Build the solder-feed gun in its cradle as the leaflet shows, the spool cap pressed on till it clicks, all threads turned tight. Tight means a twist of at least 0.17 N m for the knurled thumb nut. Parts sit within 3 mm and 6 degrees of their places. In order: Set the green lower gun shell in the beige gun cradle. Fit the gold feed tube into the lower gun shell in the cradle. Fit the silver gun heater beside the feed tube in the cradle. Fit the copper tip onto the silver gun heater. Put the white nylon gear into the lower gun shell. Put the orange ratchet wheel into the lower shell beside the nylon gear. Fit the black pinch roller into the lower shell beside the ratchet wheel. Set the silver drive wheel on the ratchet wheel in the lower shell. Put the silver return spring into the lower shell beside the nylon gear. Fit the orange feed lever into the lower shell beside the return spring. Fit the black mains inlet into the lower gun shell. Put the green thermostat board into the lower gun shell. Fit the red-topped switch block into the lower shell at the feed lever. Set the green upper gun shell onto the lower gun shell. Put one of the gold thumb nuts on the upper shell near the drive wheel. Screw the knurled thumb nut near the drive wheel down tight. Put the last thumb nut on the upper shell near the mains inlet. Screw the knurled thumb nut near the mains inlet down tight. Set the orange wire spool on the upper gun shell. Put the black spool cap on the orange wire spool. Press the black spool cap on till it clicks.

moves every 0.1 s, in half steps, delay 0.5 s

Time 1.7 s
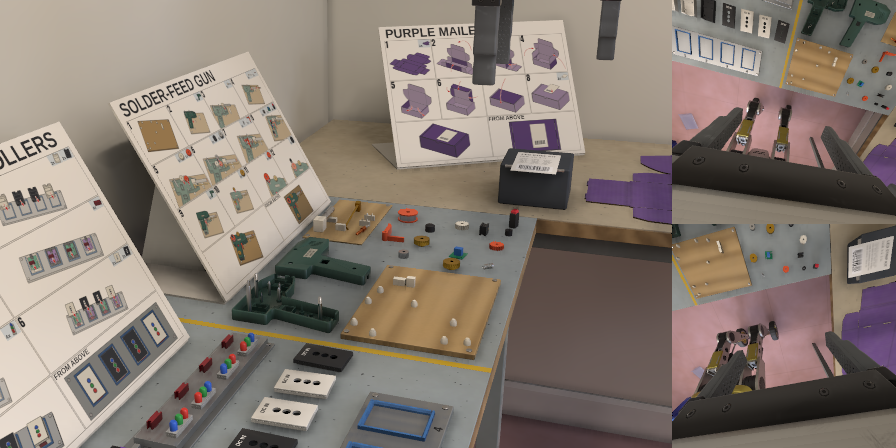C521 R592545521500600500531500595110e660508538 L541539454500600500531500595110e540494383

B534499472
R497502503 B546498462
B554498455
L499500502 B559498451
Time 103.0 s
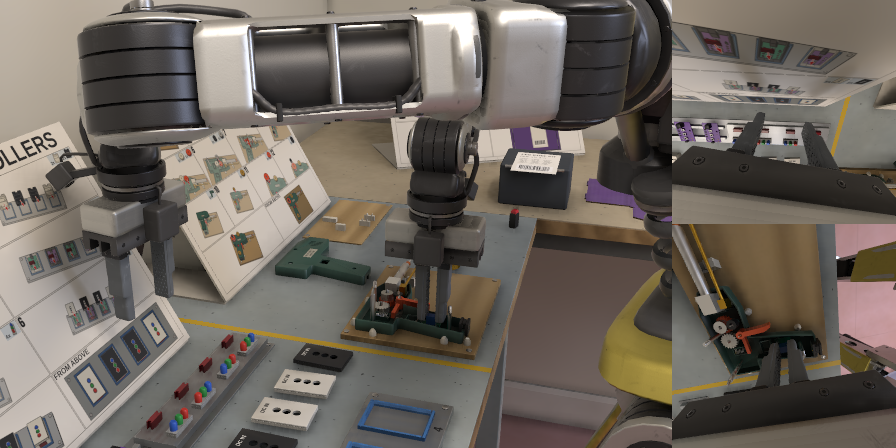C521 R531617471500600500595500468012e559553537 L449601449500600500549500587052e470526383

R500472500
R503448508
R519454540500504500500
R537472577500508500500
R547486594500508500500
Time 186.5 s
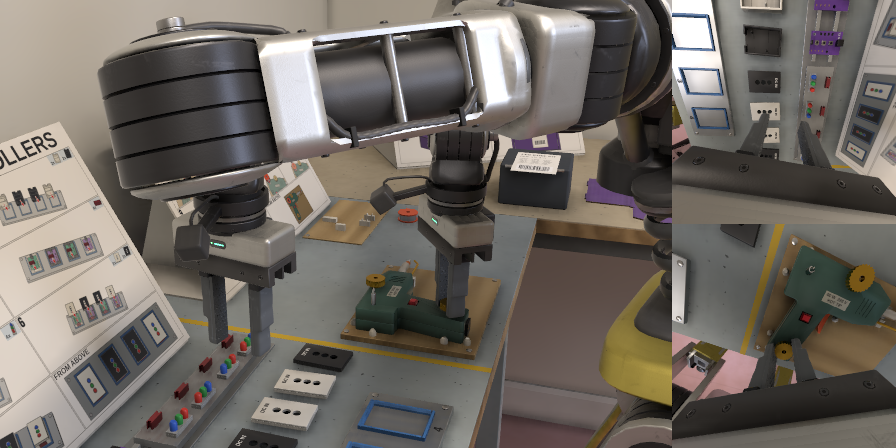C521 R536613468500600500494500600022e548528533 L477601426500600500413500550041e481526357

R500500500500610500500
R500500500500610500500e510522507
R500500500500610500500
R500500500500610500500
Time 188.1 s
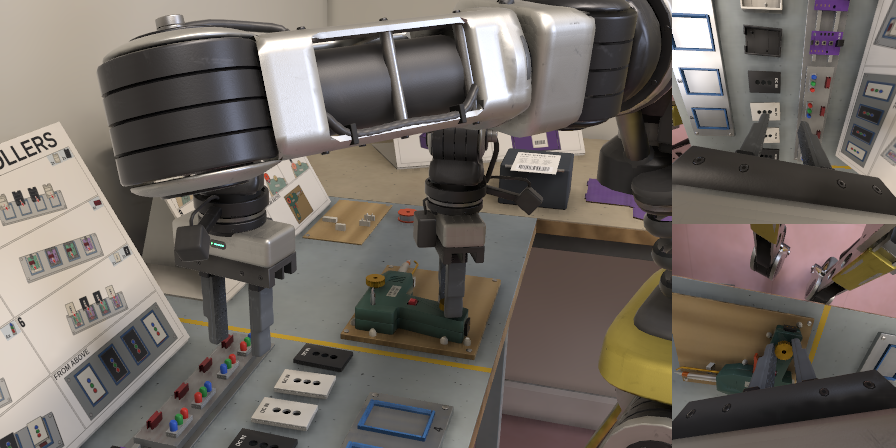C521 R536613468501600500487500401022e559556536 L477601426500600500413500550041e481525357

R500500500500610500500
R500500500500584500500
R500500500502540501500
hold
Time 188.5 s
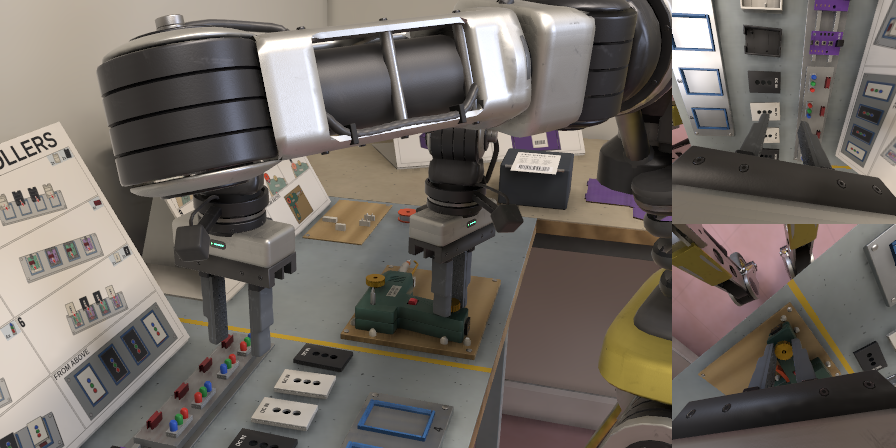C521 R536613468501600500418501443022e563563535 L477601426500600500413500550041e481525357

hold
R500500500499498502510
R500498500499498502507
R500498500500500500500
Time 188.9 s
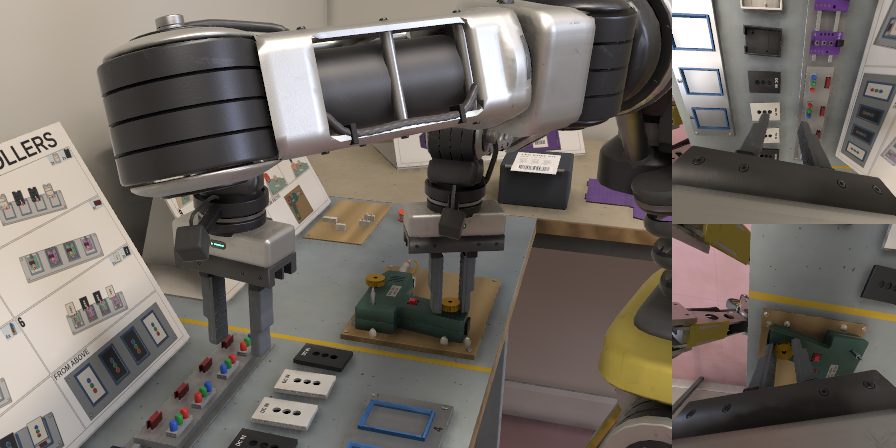C521 R536613468501600500400501499022e567570532 L477601426500600500413500550041e481525357

hold
R500502500500492500500
R500502500500454500500
R500500500500412500500
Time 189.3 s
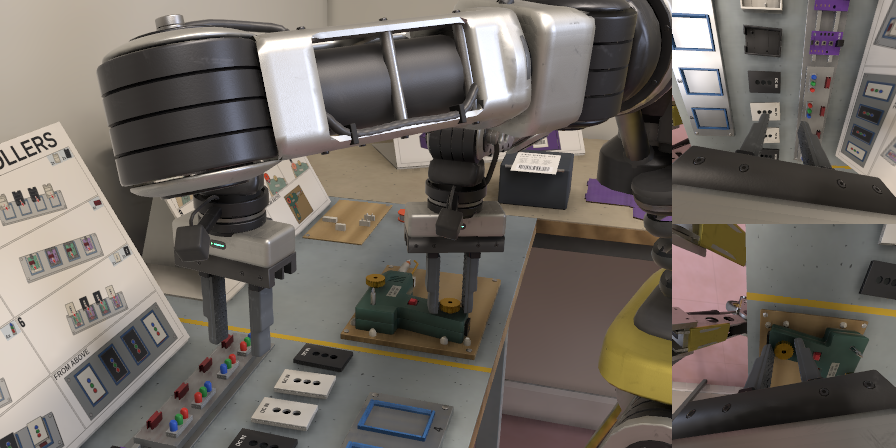C521 R536613468500600500400500499029e567570532 L477601426500600500413500550041e481525357

R500498500500394500500
R501500498500392500500
R501500498501390498500
R500500500501390498500
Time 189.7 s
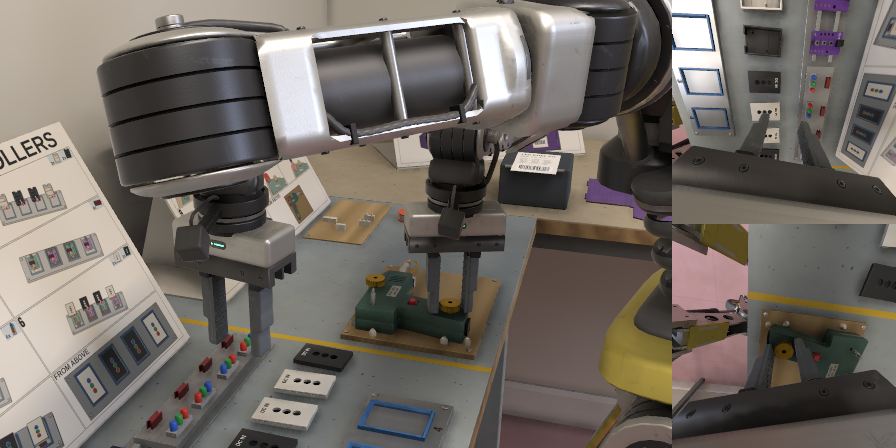C521 R536613468500600500401500484029e566568533 L477601426500600500413500550041e481525357

R499500502498392499500e481458509
R500500500498392499500
R500500500500390500500
R500500500500390500500
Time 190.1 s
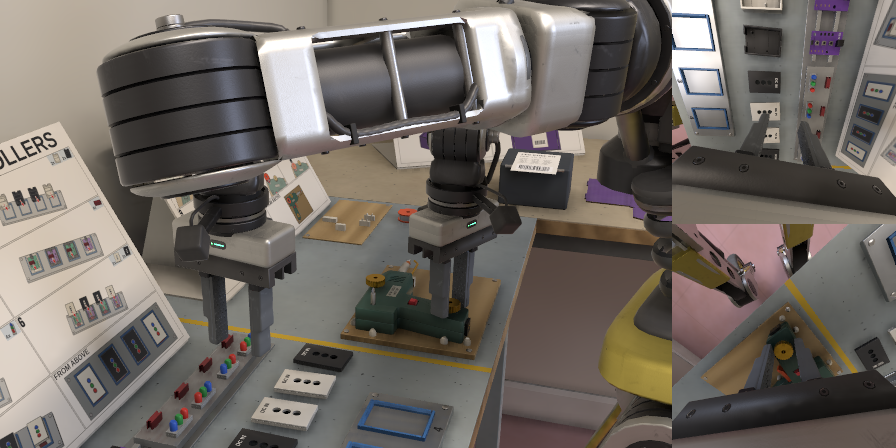C521 R536613468500600501445501417029e561560535 L477601426500600500413500550041e481525357

R500498500500392500500
R500498500500392500500
R500500500498390499500
R500500500498390499500
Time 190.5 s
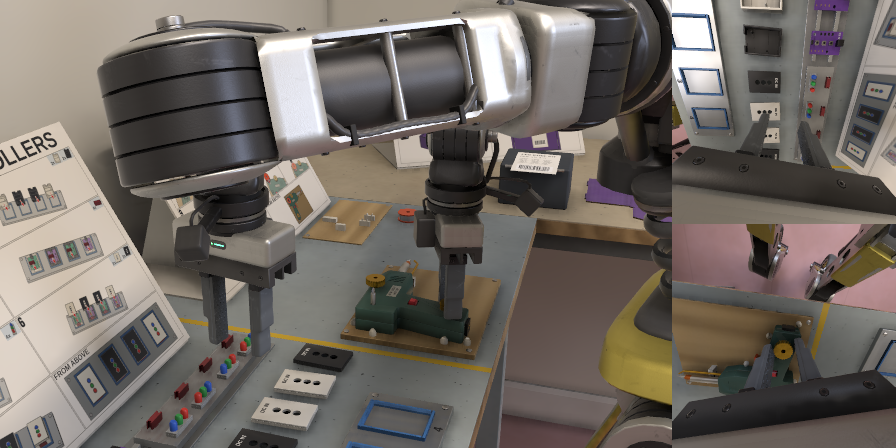C521 R536613468500600501524500403029e557551537 L477601426500600500413500550041e481526357

R500500500500392500500
R500500500500390500500
R500500500500390500500
R500500500500392500500e486466491
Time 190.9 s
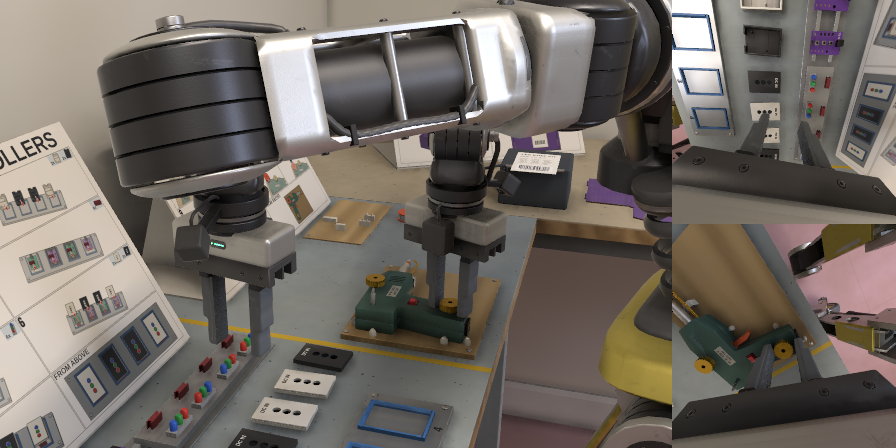C521 R536613468500600500588500453029e554544537 L477601426500600500413500550041e481526357

R500500500500392500500
R500500500500390500500
R500500500501390498500
R500500500500390500500
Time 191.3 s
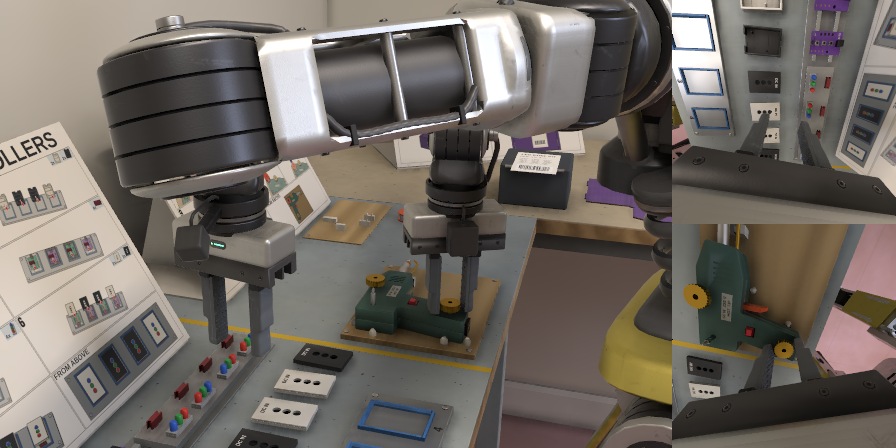C521 R536613468500600500594500533029e551538536 L477601426500600500413500550041e481526357

R500500500500390500500
R500500500500392500500
R500500500500392500500
R500500500500390500500
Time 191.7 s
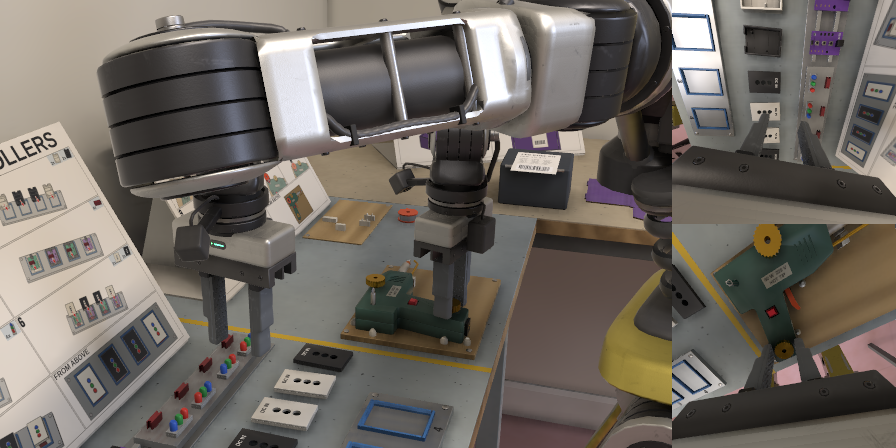C521 R536613468500600500539500592029e549531534 L477601426500600500413500550041e481526357

R500500500501390498500
R500500500501398498500
R500500500500438500500
R500500500500478500500
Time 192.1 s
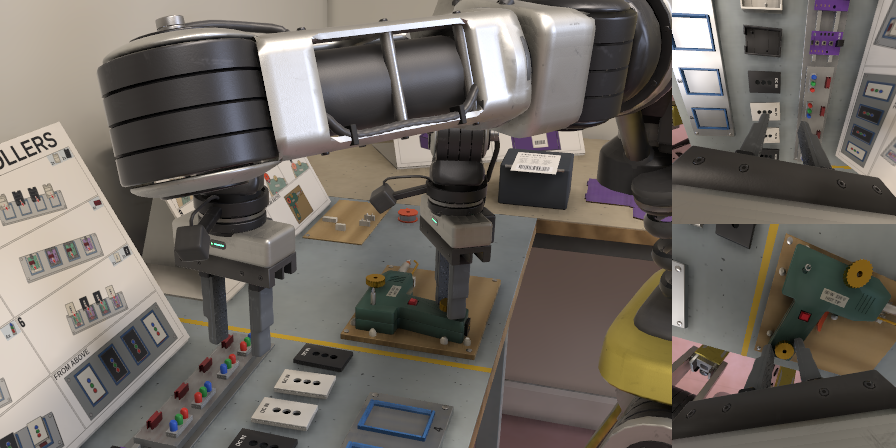C521 R536613468500600500458500591029e547526532 L477601426500600500413500550041e481526357

hold
hold
R500498500500502500483
hold
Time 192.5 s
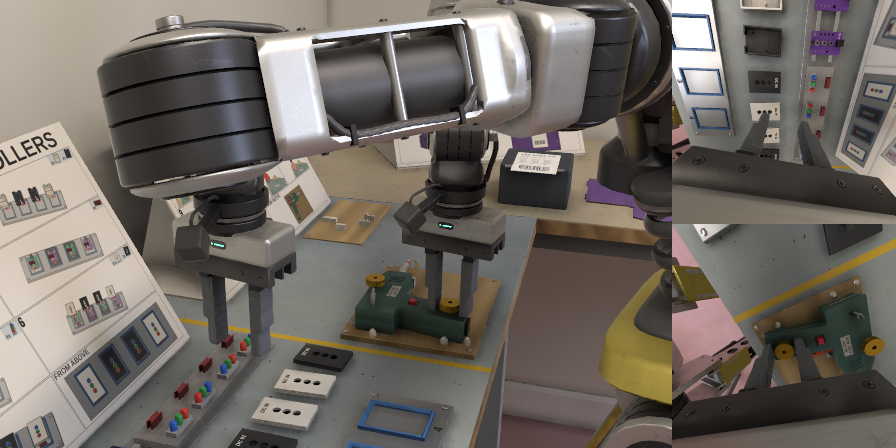C521 R536613468500600500410500544029e546522530 L477601426500600500413500550041e481526357

hold
hold
R500500500500508500500
R500500500500546500500
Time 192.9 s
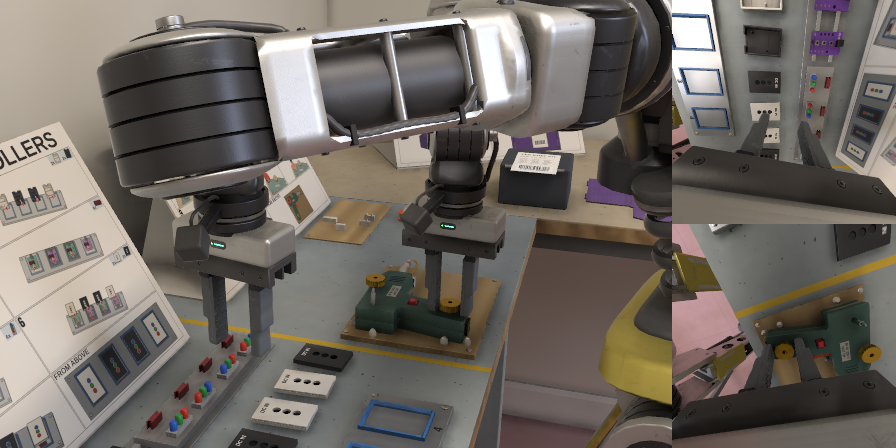C521 R536613468500600500409500542022e546522529 L477601426500600500413500550041e481526357

R500500500500588500500
R500500500499606502500
R500500500500608500500e507518510
R500500500500608500500
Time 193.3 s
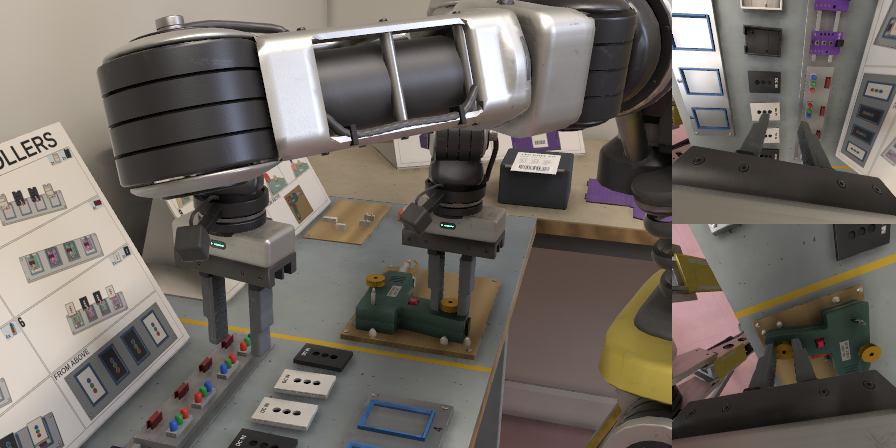C521 R536613468500600500410500544022e546522530 L477601426500600500413500550041e481526357

R500500500502610501500
R500500500500610500500
R500500500500610500500
R502500501500610500500
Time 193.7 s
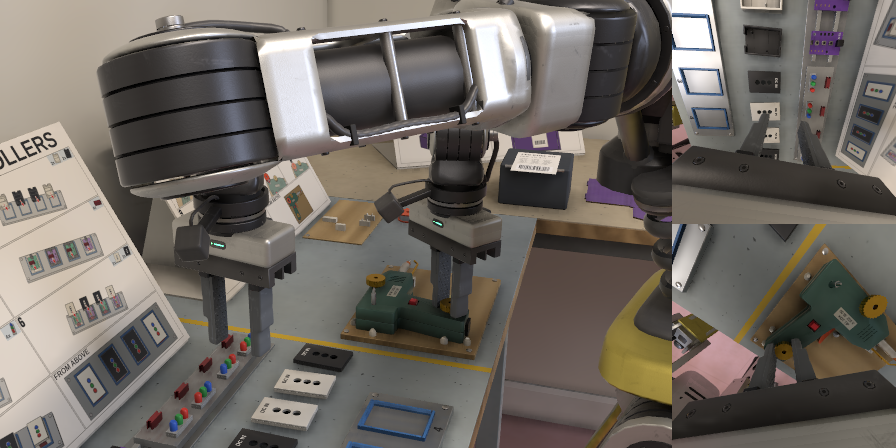C521 R536613468500600500463500593022e547526532 L477601426500600500413500550041e481526357

R501500498500608500500
R501498498500608500500
R500498500500610500500
R500500500500610500500
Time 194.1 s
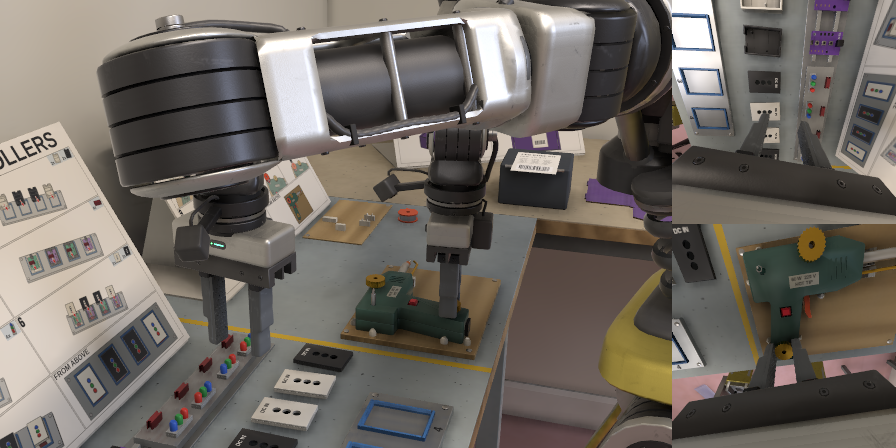C521 R536613468500600500544500590022e549532534 L477601426500600500413500550041e481526357

R500500500500610500500e510526502
R500500500500610500500
R498500499500610500500
R498500499500608500500
